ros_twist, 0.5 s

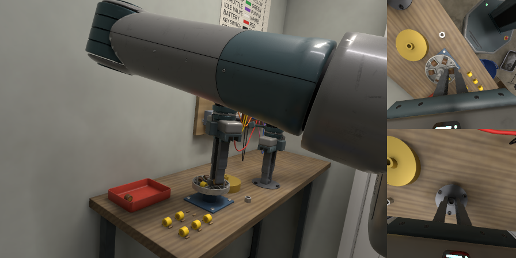R 466 -374 16, 0 0 -100, -3 -100 0, 24. L 492 -64 91, 0 0 -100, -85 53 0, 18. Base. Camera 125 545 349, 60 -78 -18, -78 -62 9

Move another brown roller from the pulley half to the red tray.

right_twist: {linear: {x: 0.000, y: 0.000, z: 0.000}, angular: {x: 0.00, y: 0.00, z: 0.00}}
right_gripper: {position: 0.000}
left_twist: {linear: {x: 0.097, y: 0.070, z: 0.095}, angular: {x: 0.00, y: 0.00, z: 0.98}}
left_gripper: {position: 0.013}
cmd_vel: {linear: {x: 0.000, y: 0.000}, angular: {z: 0.000}}
